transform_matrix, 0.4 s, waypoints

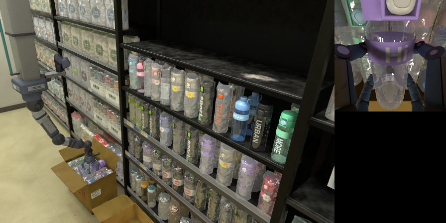R 339 -9 333, 1 0 -100, -72 -69 0, 93, tips 0 -56 147, 53 3 147, 3 53 147, -53 -3 147. Base. Camera -550 -1759 1768, 66 62 -42, 70 -72 2
matrix: 0.694 -0.720 0.006 0.339 -0.720 -0.694 0.001 -0.009 0.003 -0.005 -1.000 0.333; gripper: 0.093; thumb: 0.000 -0.056 0.147; index: 0.053 0.003 0.147; middle: 0.003 0.053 0.147; ring: -0.053 -0.003 0.147
base: 0.000 0.000 0.000

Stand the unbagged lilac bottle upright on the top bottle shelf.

matrix: 0.694 -0.720 0.006 0.339 -0.720 -0.694 0.001 -0.009 0.003 -0.005 -1.000 0.366; gripper: 0.078; thumb: 0.000 -0.037 0.144; index: 0.027 -0.009 0.141; middle: -0.005 0.028 0.142; ring: -0.027 0.007 0.142
